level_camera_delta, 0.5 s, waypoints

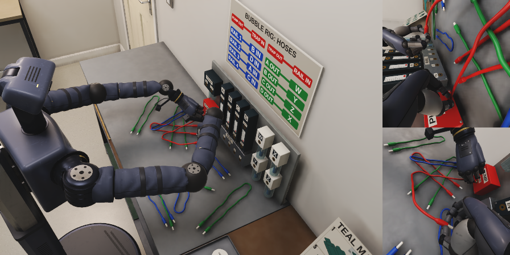R 39 1091 983, -13 95 -27, -9 26 96, 0, tips 18 36 106, 19 55 107, 7 45 63, -10 43 56, -22 42 51. L 46 1107 1180, 66 68 31, -43 0 90, 0, tips 16 -37 125, 16 -56 126, 6 -44 69, -10 -40 61, -21 -40 56. Base. Camera 1157, 0 71 71, 100 0 0

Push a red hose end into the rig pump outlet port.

R501501500500500500500t502514493i502485490m500500500r500499500l500500500 L507500505500500500500t500488496i502511497m500500501r500499501l500500500 B500500500
